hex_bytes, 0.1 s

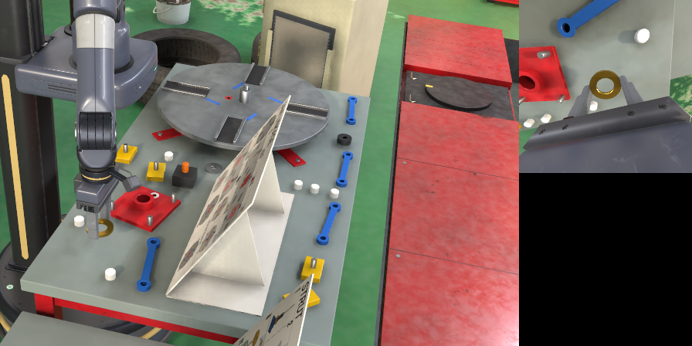R -241 952 1182, 0 100 0, -20 0 -98, 54. Base. Camera 1011, 5 56 83, 100 -9 0

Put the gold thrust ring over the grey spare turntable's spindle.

8027D97EC80080080099F800800800
